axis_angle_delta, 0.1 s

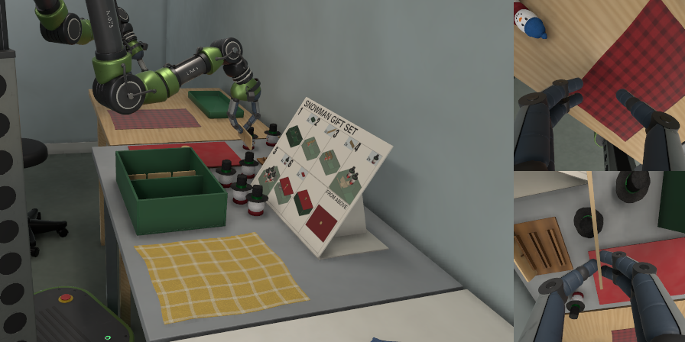R 539 -272 142, -2 1 -100, -89 46 3, 0, tips 0 -9 144, 12 7 146, -12 7 146. L 632 425 132, 14 3 -99, 21 -98 0, 44, tips 0 32 146, 12 -30 147, -12 -30 147. Base. Camera -588 -1392 636, 68 63 -37, 70 -71 8

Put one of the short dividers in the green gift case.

right position: -8.7 1.7 0.0; rotation: 0.22 0.42 -0.88 3.4; thumb: 0.0 1.6 -0.8; index: 0.0 -1.4 -0.7; middle: 0.0 -1.4 -0.7
left position: 0.0 0.0 0.0; gripper: 4.5; thumb: 0.0 0.0 0.0; index: 0.0 0.0 0.0; middle: 0.0 0.0 0.0
